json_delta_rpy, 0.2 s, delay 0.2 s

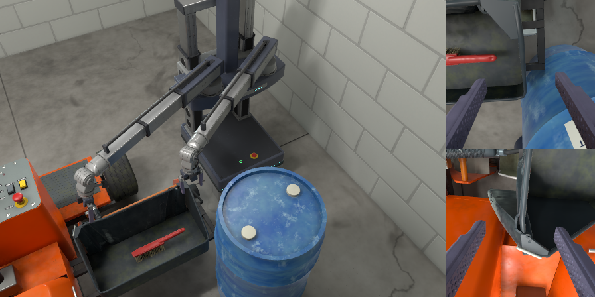R 394 -968 681, -1 -19 -98, 100 -1 -1, 80. L 496 -509 677, 0 0 -100, -1 100 0, 80. Camera 1477 -902 2187, -56 32 -76, 49 87 0

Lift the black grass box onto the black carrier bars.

{"right": {"position": {"x": 0.1, "y": -0.2, "z": 16.6}, "rotation": {"roll": 0.5, "pitch": -0.1, "yaw": 0.0}}, "left": {"position": {"x": 0.3, "y": -0.6, "z": 17.0}}}
